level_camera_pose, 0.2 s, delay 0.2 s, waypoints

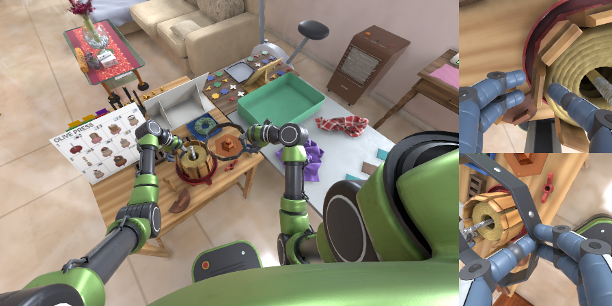R 69 655 424, -31 92 22, 85 37 -38, 0, tips 0 -7 145, 12 7 146, -12 7 146. L -263 819 466, -7 100 -2, 95 7 30, 23, tips 0 21 145, 12 -18 146, -12 -19 146. Base. Camera 1757, 0 86 51, 100 0 0
R517664356469592522585537462000t500500500i500500500m500500500 L434705366493600498595507530023t500500500i500500500m500500500 B500500500

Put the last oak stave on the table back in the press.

R517663356470593522585537462000t500523486i500484492m500483491 L432695359494600497586507550025i500498501m500498500 B499500501
